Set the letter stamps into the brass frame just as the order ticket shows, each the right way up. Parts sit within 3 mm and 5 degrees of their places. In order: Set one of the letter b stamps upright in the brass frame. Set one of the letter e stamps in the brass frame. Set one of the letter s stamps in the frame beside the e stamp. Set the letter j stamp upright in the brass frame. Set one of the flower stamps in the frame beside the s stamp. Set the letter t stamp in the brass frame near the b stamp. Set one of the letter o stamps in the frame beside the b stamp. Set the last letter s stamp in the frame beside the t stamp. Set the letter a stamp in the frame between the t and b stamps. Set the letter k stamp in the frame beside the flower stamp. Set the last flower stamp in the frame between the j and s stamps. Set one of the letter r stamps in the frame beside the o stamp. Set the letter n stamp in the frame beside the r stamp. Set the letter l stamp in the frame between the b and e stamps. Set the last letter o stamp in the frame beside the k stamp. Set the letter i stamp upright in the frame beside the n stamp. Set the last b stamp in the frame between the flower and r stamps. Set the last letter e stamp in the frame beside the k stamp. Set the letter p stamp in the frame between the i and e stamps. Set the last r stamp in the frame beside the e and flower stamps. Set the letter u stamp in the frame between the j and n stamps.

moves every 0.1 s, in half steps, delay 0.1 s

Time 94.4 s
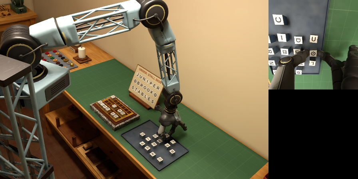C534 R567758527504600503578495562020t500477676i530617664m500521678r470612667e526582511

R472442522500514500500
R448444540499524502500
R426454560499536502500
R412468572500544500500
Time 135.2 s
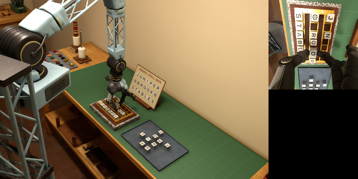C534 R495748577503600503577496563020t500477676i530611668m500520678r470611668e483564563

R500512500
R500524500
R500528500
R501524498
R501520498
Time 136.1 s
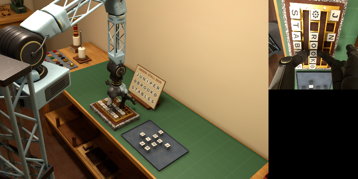C534 R495755577503600503577496563020t500478676i530611668m500521679r470611668e485571565

hold
Rt500502499m500497499
Rt500499500m500499500
Rm500501500
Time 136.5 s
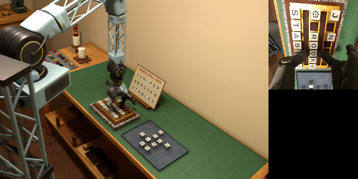C534 R495755577503600503577496563020t500478676i530611668m500521679r470611668e485571564

hold
Rt500498500m500501499
hold
Rt500494500m500504499
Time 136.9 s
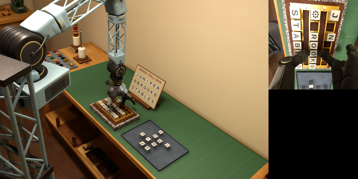C534 R496755577503600503577496563022t500477676i530611668m500523678r470611668e485571564

Rm500504500
Rt500493500m500502500
Rt500493501
hold
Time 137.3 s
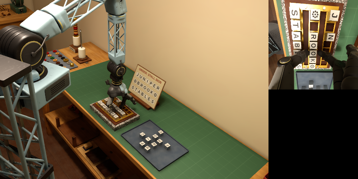C534 R496755577503600503577496563028t500475675i530611668m500526678r470611668e485571564

R500502500t500493502
R500500500
R498492499
R500482496500498500500
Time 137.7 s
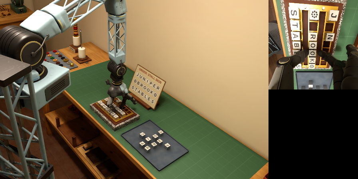C534 R496754577503600503577496563031t500471676i530611668m500526678r470611668e485570564

R506474492500494500500
R519474478500482500500t500502500
R535478459500466500500t500504499i500503498r500502498
R552486436500450500500i500508494r500508494
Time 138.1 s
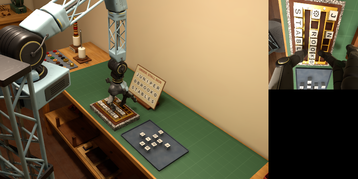C534 R500749572503600503568496574032t500470677i530611668m500526678r470611667e488565559

R566494418500438500500t500503499i500511492m500499500r500511492
R574500411500430500500i500510492
R575502409500426500500i500507494r500507495
R574506406500426500500t500501500r500504497
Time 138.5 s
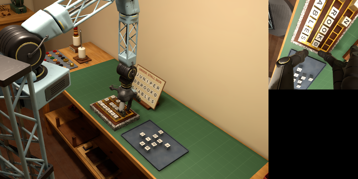C534 R513749556502600504529496596029t500472676i530621660m500525678r470621660e505565541

R575512405500428500500
R576518407499428502500i500501499r500501499
R577522410502428501500
R570524416502434501500e556526387
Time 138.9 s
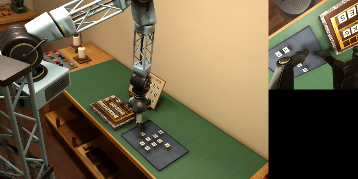C534 R532752534498600504467496594029t500473676i530624657m500525678r470624657e521569515

R558522428500444500500e542528409
R544520448500456500500i500501500
R525516470501476498500
R509510486501492498500
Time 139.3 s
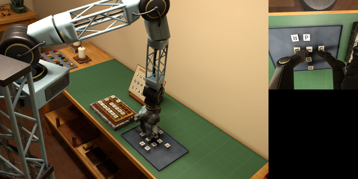C534 R541756522497600504440495580028t500473676i530625657m500525678r470625657e528575499

hold
hold
hold
R500514500
